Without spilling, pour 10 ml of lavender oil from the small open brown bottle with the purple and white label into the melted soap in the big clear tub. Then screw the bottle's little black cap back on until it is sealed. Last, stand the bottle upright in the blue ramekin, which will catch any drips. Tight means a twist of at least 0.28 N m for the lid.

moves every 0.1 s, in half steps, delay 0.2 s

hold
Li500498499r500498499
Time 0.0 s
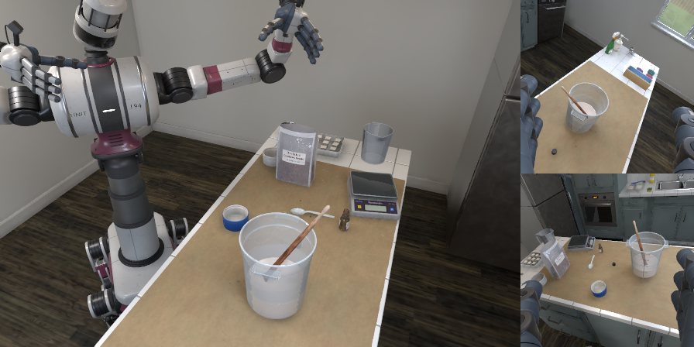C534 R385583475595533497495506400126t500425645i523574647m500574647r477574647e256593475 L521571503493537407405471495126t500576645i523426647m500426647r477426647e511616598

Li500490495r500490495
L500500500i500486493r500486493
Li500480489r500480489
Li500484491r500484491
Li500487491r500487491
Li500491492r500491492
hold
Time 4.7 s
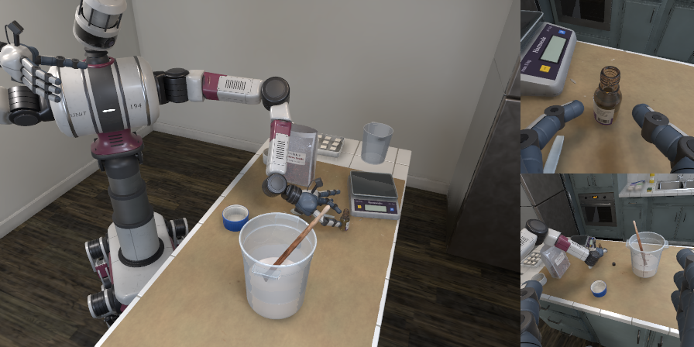C534 R385583475594533497495506400126t500425645i523574647m500574647r477574647e256593475 L566707492589542485483500401047t500534645i523397629m500469646r477397629e515629559

L515510497t500503501i500498498r500498498
L507504499
hold
hold
Lt500499500m500501500
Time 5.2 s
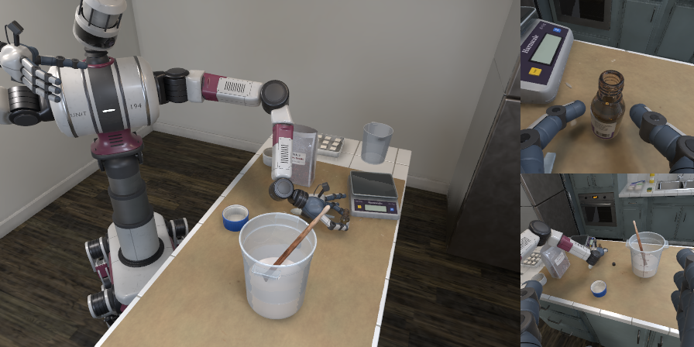C534 R385583475595533497495506400126t500425645i523574647m500574647r477574647e256593475 L571711491589542485483500401043t500532645i523397629m500471646r477397629e515631557

Lt500495500m500505500
hold
Lm500505500
Lt500495500m500505500
Lt500495500m500505500
Lm500505500
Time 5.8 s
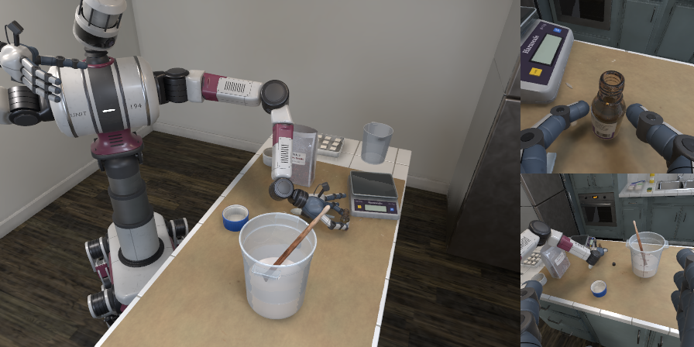C534 R385583475595533497495506400126t500425645i523574647m500574647r477574647e256593475 L571711491589542485483500401035t500528645i523397629m500475646r477397629e515631557

Lt500495500m500505500
Lt500497500i500501501m500504499r500501501
Lt500492497i500505504m500513495r500505504
Lt500486495i500506505m500522491r500506505
Lt500484494i500506505m500523490r500506505
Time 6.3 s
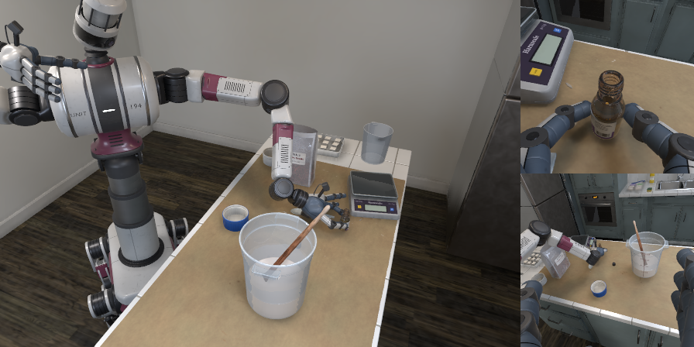C534 R385583475595533497495506400126t500425645i523574647m500574647r477574647e256593475 L571711491589542485483500401028t500524645i523397629m500479647r477397629e515631557

Lt500484494i500506505m500523490r500506505
Li500506505m500523491r500506505
Li500507505r500507505
Li500507504r500507504
Li500507504r500507504
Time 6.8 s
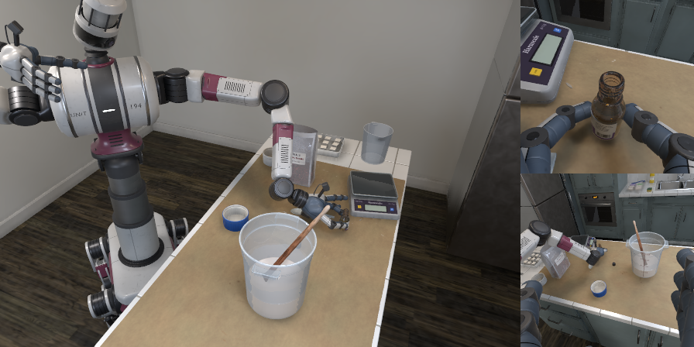C534 R385583475595533497495506400126t500425645i523574647m500574647r477574647e256593475 L571711491589542485483500401025t500523644i523406636m500480646r477406636e515631557

Li500507504r500507504
Li500507504r500507504
Li500507504r500507504
hold
Li500504502r500504502
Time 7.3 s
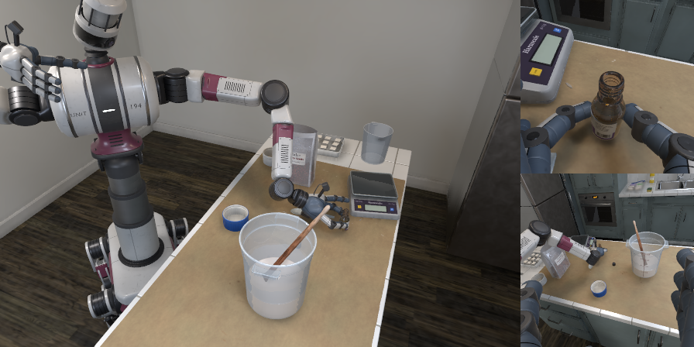C534 R385583475595533497495506400126t500425645i523574647m500574647r477574647e256593475 L571711491589542485483500401025t500523644i523416642m500480646r477416642e515631557

hold
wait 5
L498480499
L496458500500502500500
L494436499500504500500
L494422499500506500500
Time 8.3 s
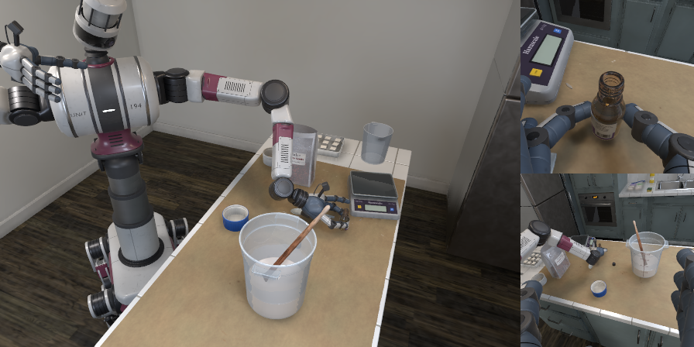C534 R385583475594533497495506400126t500425645i523574647m500574647r477574647e256593475 L571709491589542485483500401025t500523644i523421645m500480646r477421645e515630557

L489410496500508500500
L482402492501510498500
L471400482501514498500e500484555
L460404473501516498500
L450412466504518497500
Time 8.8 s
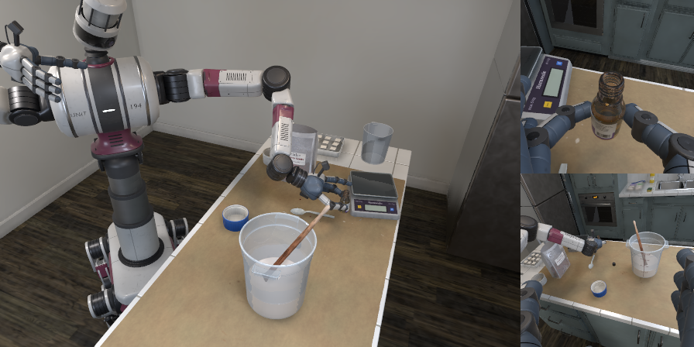C534 R385583475595533497495506400126t500425645i523574647m500574647r477574647e256593475 L568688490588542479477501403025t500523644i523421645m500480646r477421645e516622570

L441420458504522497500
L435426455504522497500
L434428455506522497500
L433430452506524497500
L434430450505524498500
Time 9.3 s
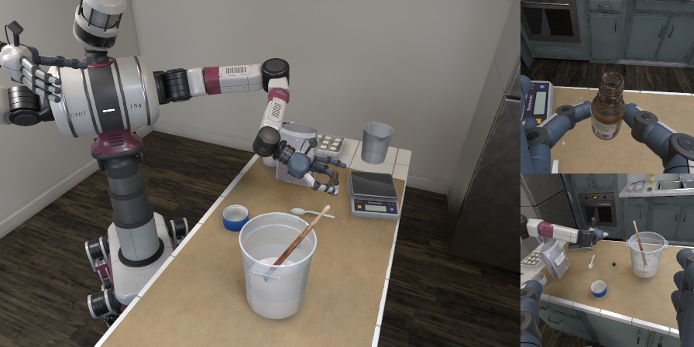C534 R385583475595533497495506400126t500425645i523574647m500574647r477574647e256593475 L556667482584542467462503408025t500523644i523421645m500480646r477421645e516618576

L435432448506526497500
L434438446508528493500
L440454440512528491500
L448470437517530486500
L457488437518530485500
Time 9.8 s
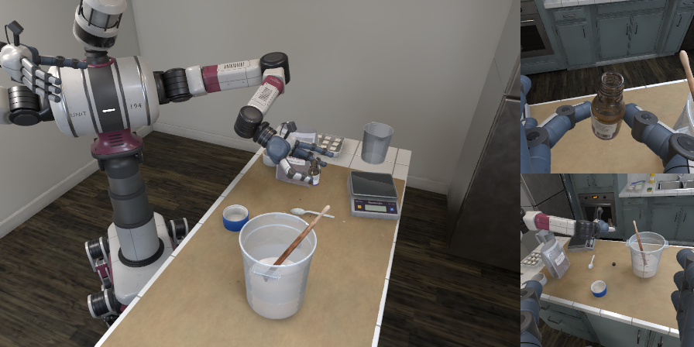C534 R385583475595533497495506400126t500425645i523574647m500574647r477574647e256593475 L538649468577542451443510419025t500523644i523421645m500480646r477421645e515611572

L465498440519528483500
L469504440520528481500e493488455
L469506440520528481500
L469506440519528483500
L470506442519526483500
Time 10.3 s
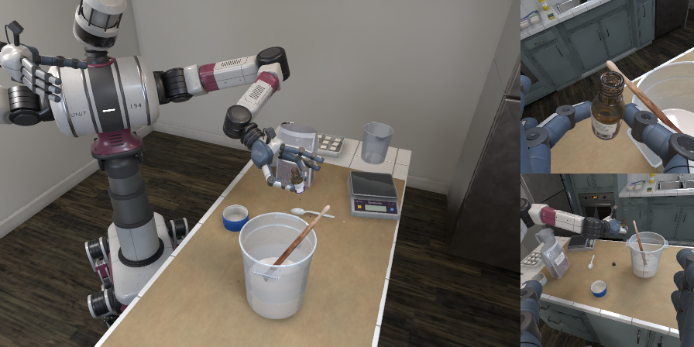C534 R385583475594533497495506400126t500425645i523574647m500574647r477574647e256593475 L525643450567541438426533442025t500523644i523421645m500480646r477421645e513604560

L474506447520526481500
L481506451519526478500
L489508458519524478500
L495508463520522477500
L503508470520522477500
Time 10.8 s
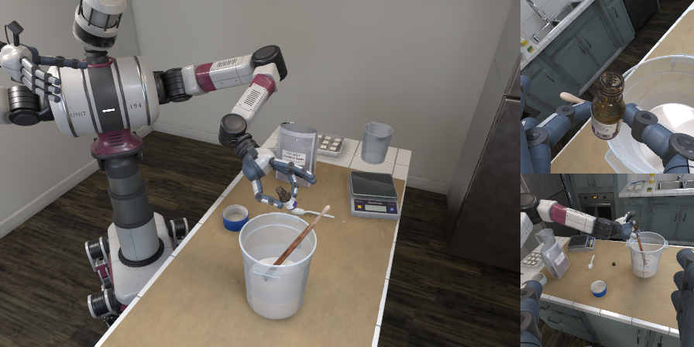C534 R385583475594533497495506400126t500425645i523574647m500574647r477574647e256593475 L517645435558541430423555469025t500523644i523421645m500480646r477421645e509599548

L505510473519520474500
L509512475519520474500
L509510475519520474500
L510508478518518476500
L508510482517516477500
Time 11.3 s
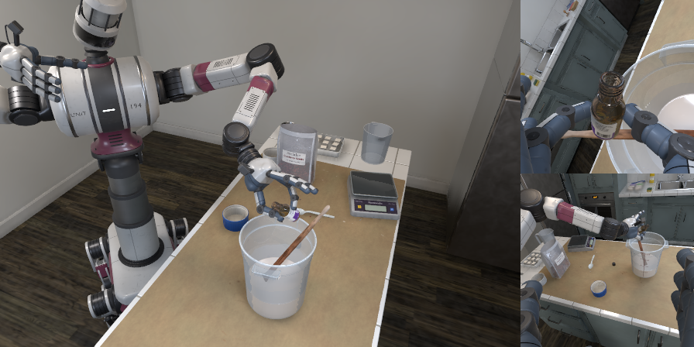C534 R385583475594533497495506400126t500425645i523574647m500574647r477574647e256593475 L518648426554542427434575495025t500523644i523421645m500480646r477421645e506596541

L507508483514514483500
L507506488510510485500e494500490
L502504492507506492500e498504495
hold
hold
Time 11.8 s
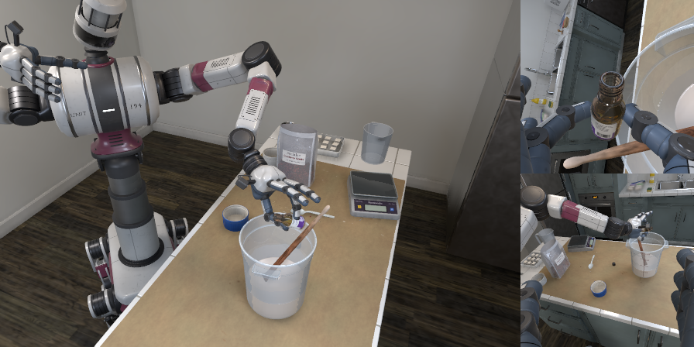C534 R385583475595533497495506400126t500425645i523574647m500574647r477574647e256593475 L520650421551542425450586514025t500523644i523421645m500480646r477421645e503594537

hold
hold
hold
hold
hold
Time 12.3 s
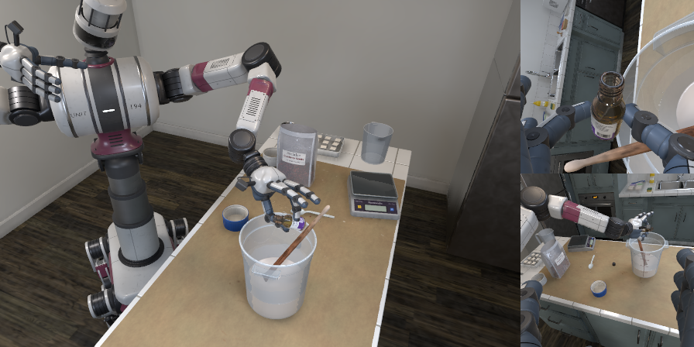C534 R385583475595533497495506400126t500425645i523574647m500574647r477574647e256593475 L520651421551542425451586516025t500523644i523421645m500480646r477421645e503595537

hold
hold
hold
L503500499504504493500
L504502497509508487500
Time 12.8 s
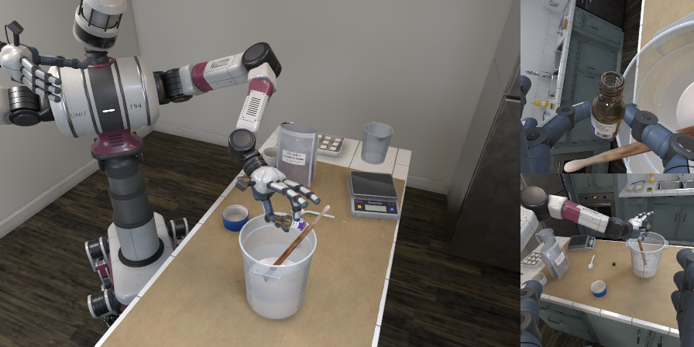C534 R385583475595533497495506400126t500425645i523574647m500574647r477574647e256593475 L520651421551542425451586516025t500523644i523421645m500480646r477421645e503595537

L504502497511510483500
L502502496511510483500
L504502497510508485500
L504502497509506487500
L502502496507506488500
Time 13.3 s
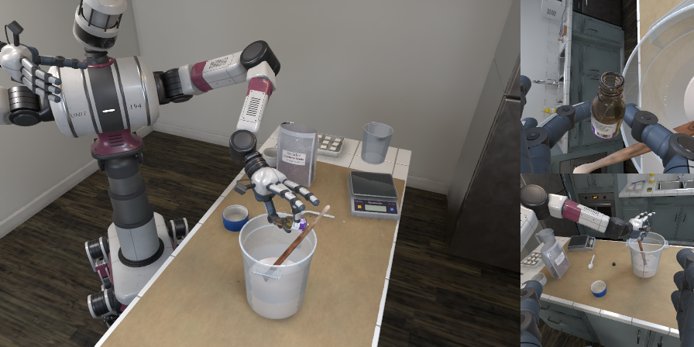C534 R385583475595533497495506400126t500425645i523574647m500574647r477574647e256593475 L521651420551542425462589525025t500523644i523421645m500480646r477421645e502593536

L501502498506506489500
L501502498507506492500
L501500498507504492500
L501500498507504492500
L501500498505504491500
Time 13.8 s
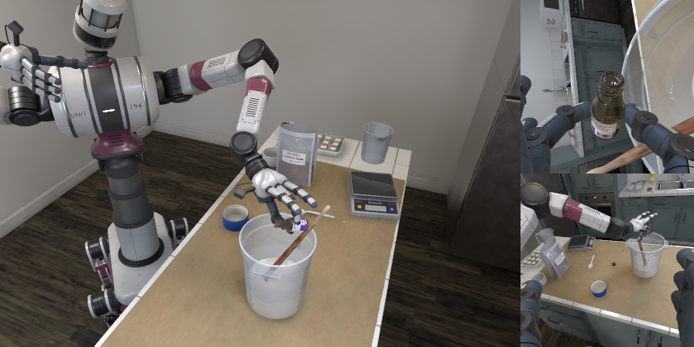C534 R385583475594533497495506400126t500425645i523574647m500574647r477574647e256593475 L521652420551542425473591533025t500523644i523421645m500480646r477421645e500591534

L501502498504504493500
L501502498504504493500
L500500500505502496500
L500500500504502497500
L498500499502502496500
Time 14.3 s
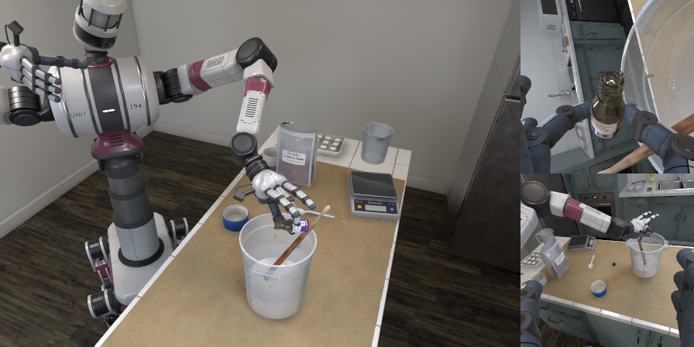C534 R385583475594533497495506400126t500425645i523574647m500574647r477574647e256593475 L521652419551542425481591538025t500523644i523421645m500480646r477421645e499590533

hold
L500500500
hold
hold
hold
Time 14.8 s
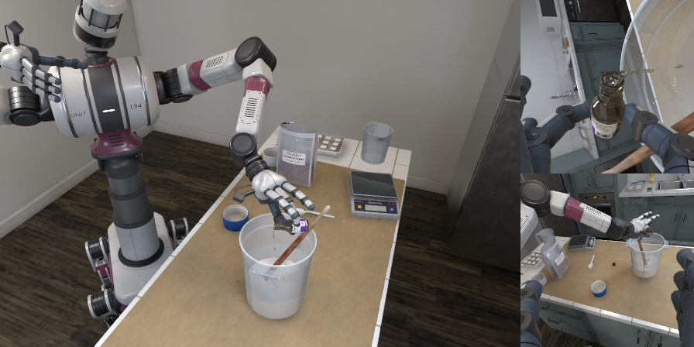C534 R385583475595533497495506400126t500425645i523574647m500574647r477574647e256593475 L521652419551542425484590540025t500523644i523421645m500480646r477421645e498590533

hold
hold
hold
hold
hold
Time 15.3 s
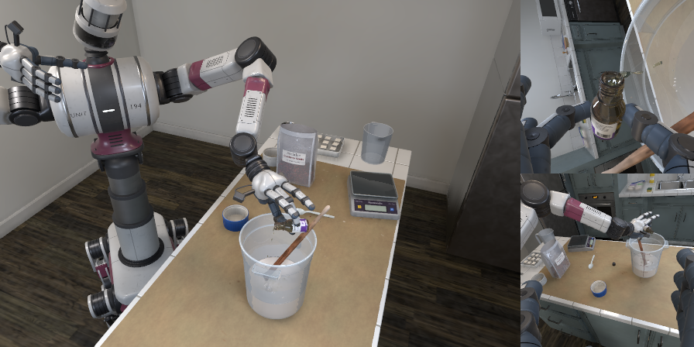C534 R385583475595533497495506400126t500425645i523574647m500574647r477574647e256593475 L521652419551542425483590540025t500523644i523421645m500480646r477421645e499590533

hold
hold
hold
hold
hold
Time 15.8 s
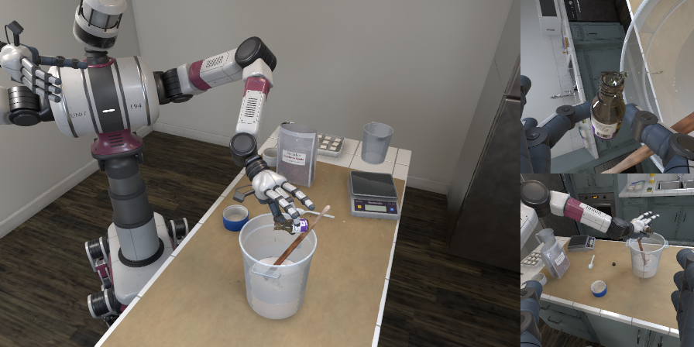C534 R385583475595533497495506400126t500425645i523574647m500574647r477574647e256593475 L521652419551542425483590540025t500523644i523421645m500480646r477421645e499590533

hold
hold
hold
hold
hold
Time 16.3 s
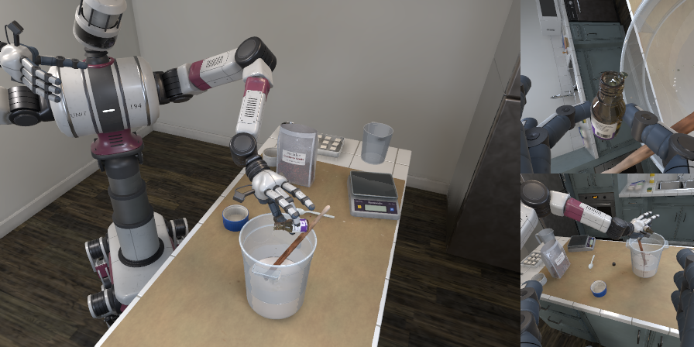C534 R385583475595533497495506400126t500425645i523574647m500574647r477574647e256593475 L521652419551542425483590540025t500523644i523421645m500480646r477421645e499590533

hold
hold
hold
Ri500502499r500502499
Ri500509496r500509496
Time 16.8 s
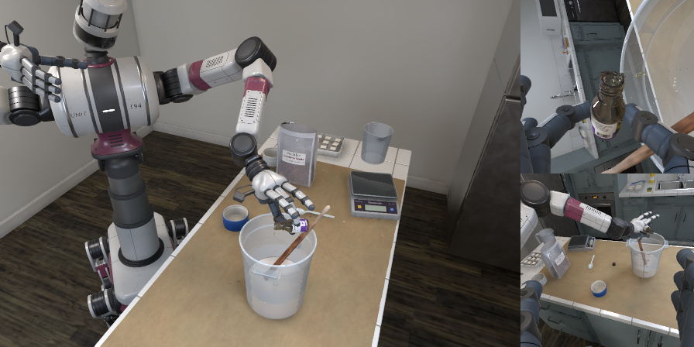C534 R385583475595533497495506400126t500425645i523574647m500574647r477574647e256593475 L521652419551542425483590540025t500523644i523421645m500480646r477421645e499590533

Ri500514493r500514493
Ri500523487r500523487
Ri500516490r500516490
Ri500513491r500513491
Ri500509493r500509493
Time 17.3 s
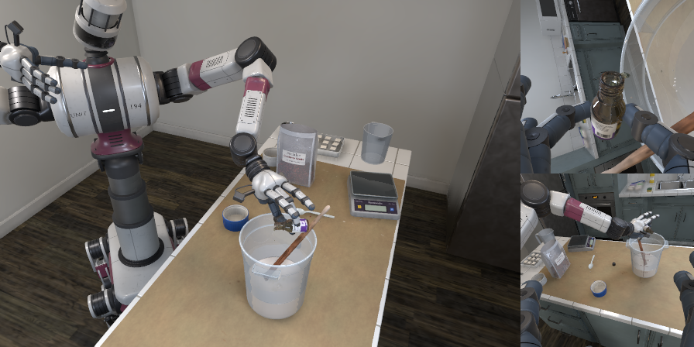C534 R385583475595533497495506400126t500425645i523587641m500574647r477587641e256593475 L521652419551542425483590540025t500523644i523421645m500480646r477421645e499590533

hold
hold
hold
hold
hold
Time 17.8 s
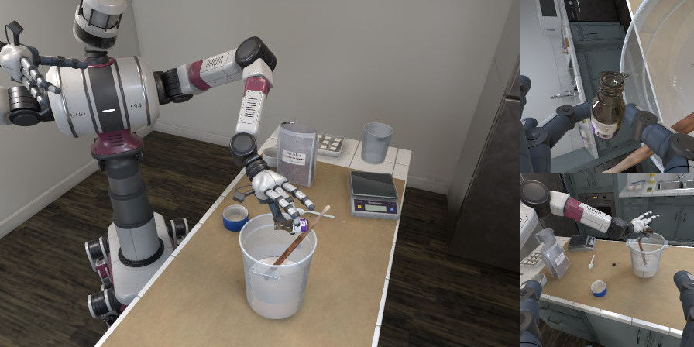C534 R385583475595533497495506400126t500424645i523602630m500574647r477602630e256593475 L521652419551542425483590540025t500523644i523421645m500480646r477421645e499590533

hold
hold
hold
hold
hold
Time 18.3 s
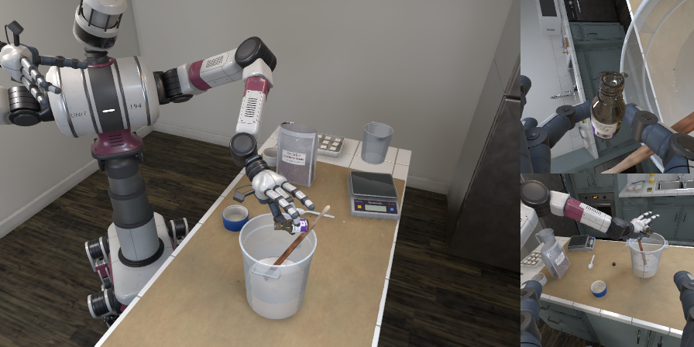C534 R385583475595533497495506400126t500424645i523601630m500574647r477601630e256593475 L521652419551542425483590540025t500523644i523421645m500480646r477421645e499590533

hold
hold
hold
hold
hold
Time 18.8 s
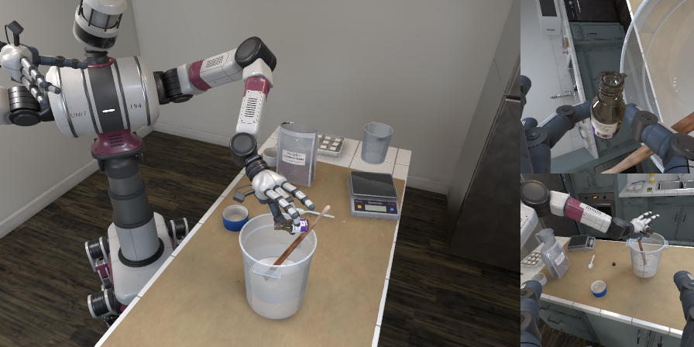C534 R385583475595533497495506400126t500424645i523601630m500574647r477601630e256593475 L521652419551542425483590540025t500523644i523421645m500480646r477421645e499590533

hold
hold
hold
hold
hold
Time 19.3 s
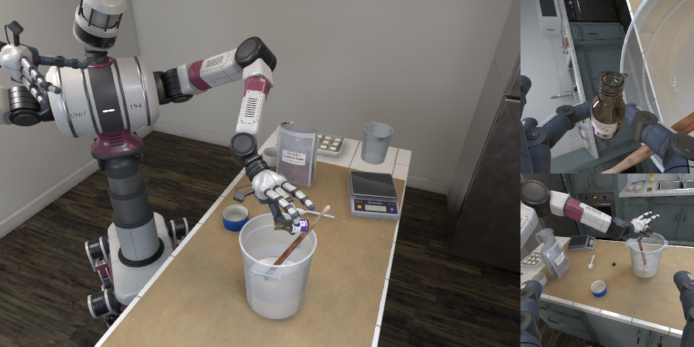C534 R385583475595533497495506400126t500424645i523601630m500574647r477601630e256593475 L521652419551542425483590540025t500523644i523421645m500480646r477421645e499590533

hold
hold
hold
hold
hold
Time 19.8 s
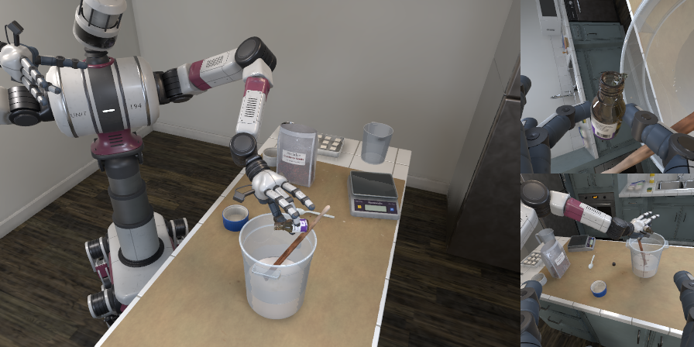C534 R385583475595533497495506400126t500424645i523601630m500574647r477601630e256593475 L521652419551542425483590540025t500523644i523421645m500480646r477421645e499590533

hold
hold
hold
hold
hold
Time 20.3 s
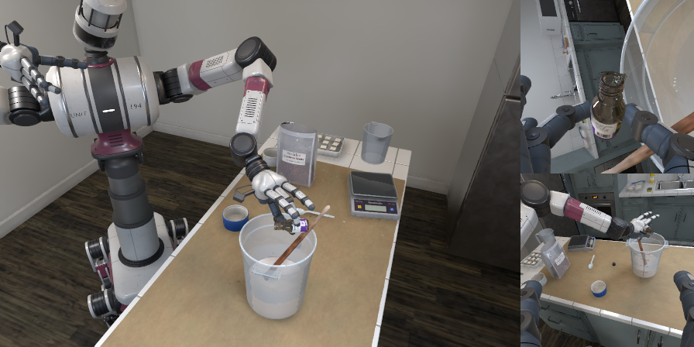C534 R385583475595533497495506400126t500424645i523601630m500574647r477601630e256593475 L521652419551542425483590540025t500523644i523421645m500480646r477421645e499590533

hold
hold
hold
hold
hold
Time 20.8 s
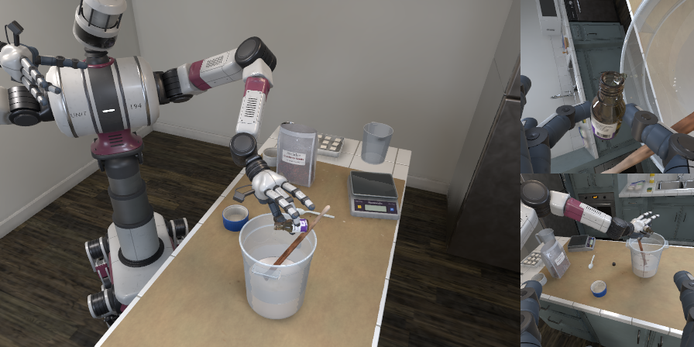C534 R385583475595533497495506400126t500424645i523601630m500574647r477601630e256593475 L521652419551542425483590540025t500523644i523421645m500480646r477421645e499590533

Lt500484494i500501500m500522492r500501500
hold
hold
hold
hold
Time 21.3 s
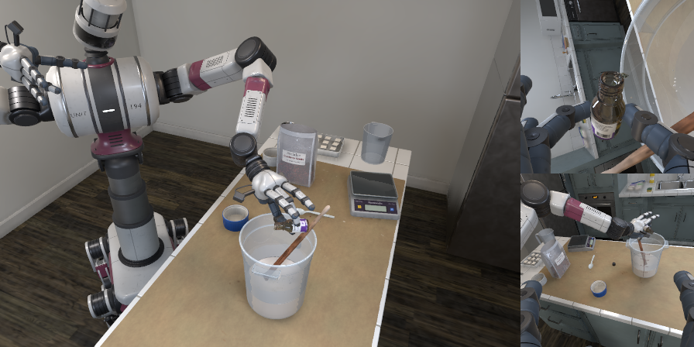C534 R385583475595533497495506400126t500424645i523601630m500574647r477601630e256593475 L521652419551542425483590540025t500523644i523422645m500480646r477422645e499590533

hold
hold
hold
hold
hold
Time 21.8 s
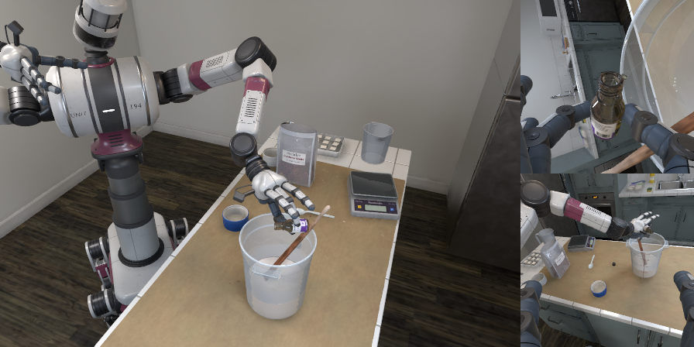C534 R385583475595533497495506400126t500424645i523601630m500574647r477601630e256593475 L521652419551542425483590540025t500523644i523422645m500480646r477422645e499590533

hold
hold
hold
hold
hold
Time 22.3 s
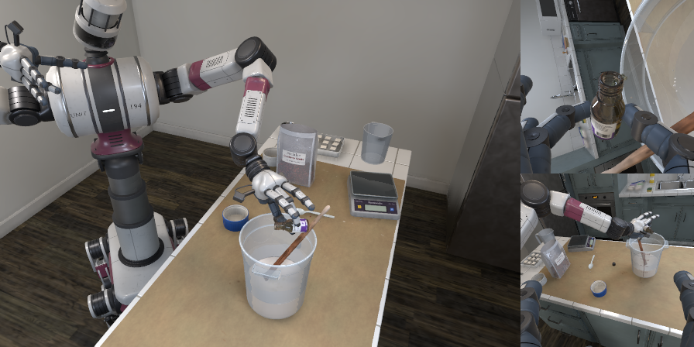C534 R385583475595533497495506400126t500424645i523601630m500574647r477601630e256593475 L521652419551542425483590540025t500523644i523422645m500480646r477422645e499590533

hold
hold
hold
hold
hold
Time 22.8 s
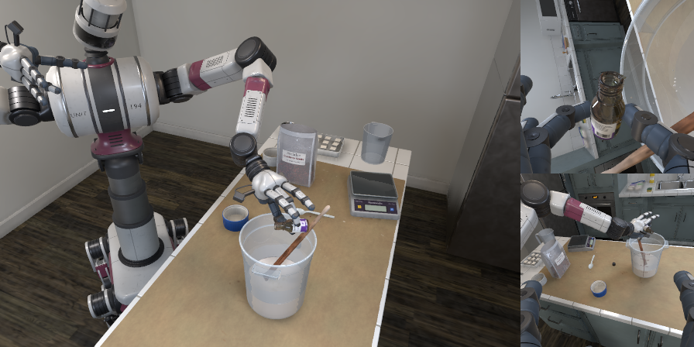C534 R385583475595533497495506400126t500424645i523601630m500574647r477601630e256593475 L521652419551542425483590540025t500523644i523422645m500480646r477422645e499590533

hold
hold
hold
hold
hold
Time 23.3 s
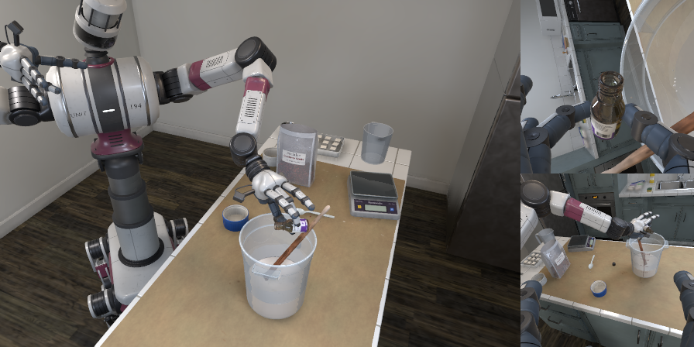C534 R385583475595533497495506400126t500424645i523601630m500574647r477601630e256593475 L521652419551542425483590540025t500523644i523422645m500480646r477422645e499590533

hold
hold
hold
hold
hold
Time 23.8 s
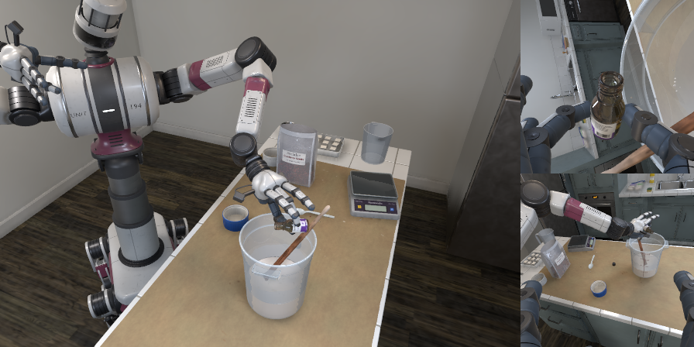C534 R385583475595533497495506400126t500424645i523601630m500574647r477601630e256593475 L521652419551542425483590540025t500523644i523422645m500480646r477422645e499590533

hold
hold
hold
hold
hold
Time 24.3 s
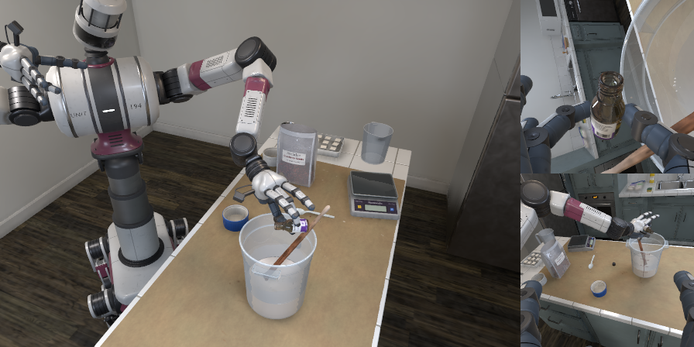C534 R385583475595533497495506400126t500424645i523601630m500574647r477601630e256593475 L521652419551542425483590540025t500523644i523422645m500480646r477422645e499590533

hold
hold
R515512490501496498500t500504500m500496500 L497500501496496507500
R531524481501492494500t500512500m500488500 L496500503490492515500
R545534472503490490500 L496500503486488522500
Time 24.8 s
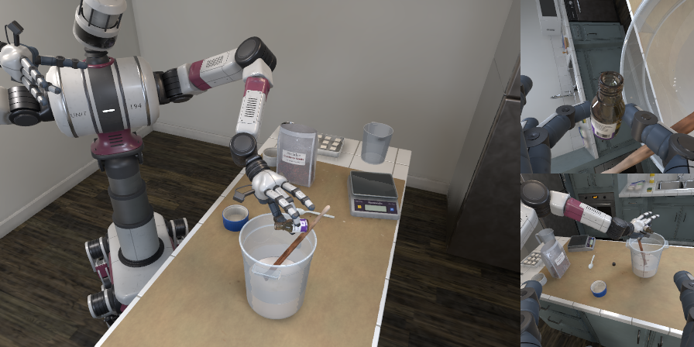C534 R385583475595533497495506400126t500424645i523601630m500574647r477601630e256593475 L521652419551542425483590540025t500523644i523422645m500480646r477422645e499590533

R552540467503490490500t500510499m500489499 L495500504482486524500
R556546465503492490500t500508499m500490499 L493498505481484526500
R556552465502492488500t500507500m500489500 L492498507480484528500e517522514
R552558463503494486500t500506500m500488500 L489498508480486528500
R550560463503496486500t500507500m500487500 L486498508482486529500
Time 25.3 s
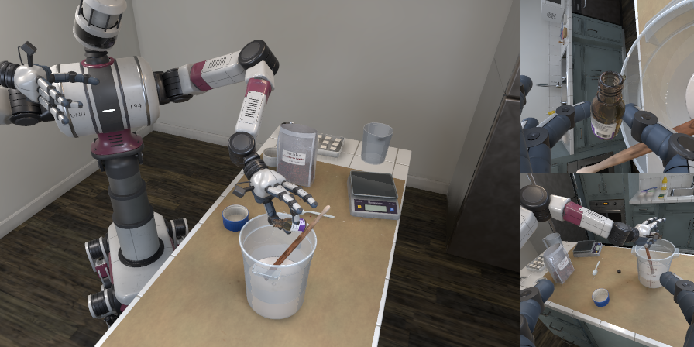C534 R397592468596526506504508400103t500438645i523601630m500558647r477601630e263594467 L520652420551542425463589525025t500523644i523422645m500480646r477422645e501593535

R546564466502500488500t500507500m500488500 L480494512481488531500
R542566468501502489500t500508500m500490500 L471492516481490531500
R540570472501502489500t500509500m500495500 L464490519481492531500
R538574473503504490500t500509500m500496500 L459490521482494533500
R532576474502506492500t500509500m500498500 L458490523482494533500
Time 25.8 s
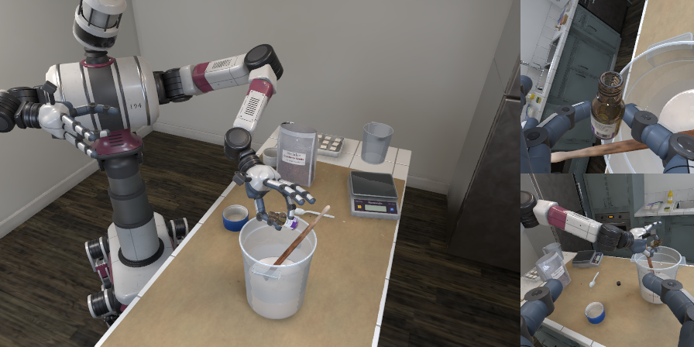C534 R410608458599514509508509401077t500447645i523601630m500541647r477601630e273601456 L515651423549543424437578504025t500523644i523422645m500480646r477422645e505597539

R530576478499508493500t500509500e538498480 L455488523483494532500
R527580483499510493500t500503500i500500499m500490499r500500499e543496480 L453490524483494532500
R525580484501510494500i500501499m500499500r500501499e546502479 L449494527483496534500
R521584486500510496500t500503499m500496499e548510479 L439500528483498534500
R518584492499512497500m500504500e544518478 L427504533486500533500
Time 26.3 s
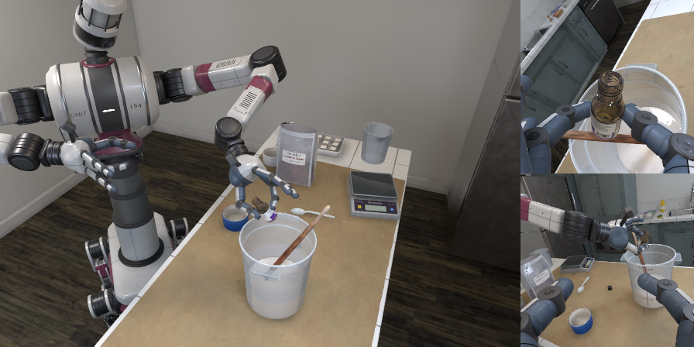C534 R419628452600506504504509401062t500458645i523601631m500537646r477601631e283606449 L503648429541543419417555488025t500523644i523422645m500480646r477422645e509600547

R516584495498512499500t500503500i500504497r500504497e546524479 L418508537488502534500
R513586498497512501500e545530481 L410514540490504535500
R511586501499512502500i500502498r500502498 L407520540490506535500
R509586505499514502500 L409528541490508535500
R507584508498514504500 L421550536491508529500
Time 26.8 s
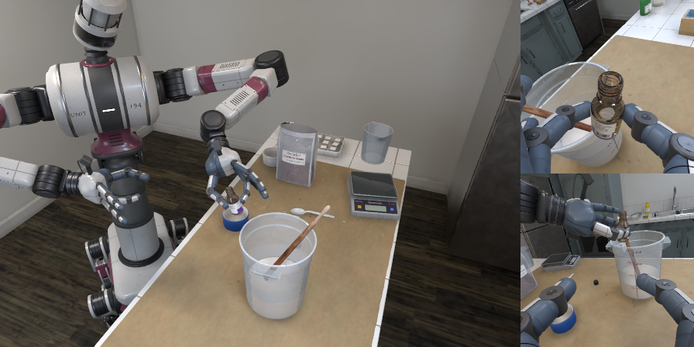C534 R424650450600504494494508401059t500460645i523602630m500536646r477602630e295612443 L483649439527544414405524483025t500523644i523422645m500480646r477422645e512605552

R502584513497514505500 L441574529495508522500e509558496
R500584516497512505500 L464594519498510512500e507560495
R498584520496512507500 L482604513500510504500e504560493
R496582523496512507500 L490608510500510500500
R494578524498512508500 L493608508500508500500
